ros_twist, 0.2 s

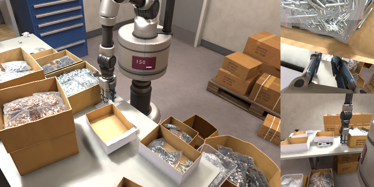R 366 -197 794, 0 0 -100, -70 71 0, 36. Camera 1356 -57 1623, -79 3 -62, 0 100 5

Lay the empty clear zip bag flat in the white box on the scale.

twist: {linear: {x: 0.001, y: 0.005, z: -0.035}, angular: {x: 0.00, y: 0.00, z: 0.04}}
gripper: {position: 0.036}
